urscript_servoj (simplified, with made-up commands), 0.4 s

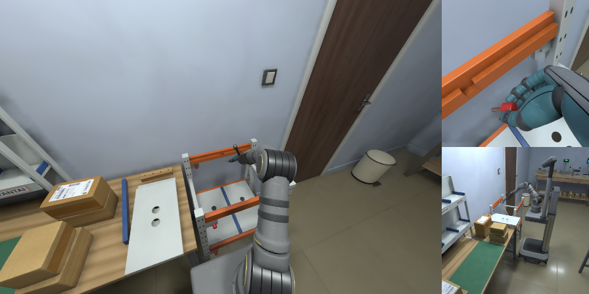R joints 31 42 10 93 59 14 0, 617 -142 77, 46 61 -64, 50 -78 -38, 12, tips 13 27 105, 18 52 105, 3 52 105. Torso joints 527. Base. Camera 21 130 711, 73 -25 -63, -33 -94 0
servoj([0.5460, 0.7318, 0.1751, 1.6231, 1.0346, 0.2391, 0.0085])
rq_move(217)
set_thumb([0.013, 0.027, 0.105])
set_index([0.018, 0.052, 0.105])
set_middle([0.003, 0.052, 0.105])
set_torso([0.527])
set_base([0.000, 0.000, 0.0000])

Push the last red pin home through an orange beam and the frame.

servoj([0.6245, 0.8300, 0.1604, 1.5571, 1.1556, 0.2610, 0.1582])
rq_move(255)
set_thumb([0.013, 0.035, 0.103])
set_index([0.017, 0.048, 0.104])
set_middle([0.003, 0.048, 0.104])
